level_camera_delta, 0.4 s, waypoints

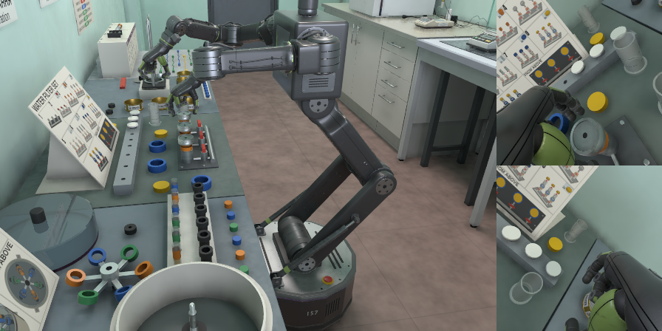R -368 461 1596, 1 100 0, -96 1 -29, 33, tips 16 14 110, 15 80 111, 6 44 74, -10 40 66, -21 39 59. L -234 531 1417, 0 100 -1, 99 0 17, 63, tips 14 -8 124, 24 -86 126, 6 -86 125, -10 -40 59, -22 -40 54. Base. Camera 1409, 0 47 88, 100 -1 0

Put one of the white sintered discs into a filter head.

R438547459500489501496t500501498i501499497m500500500r500500501l500500501 L508461438500500500501t501500500i500499500m500500500r499500503l501501504 B500500500
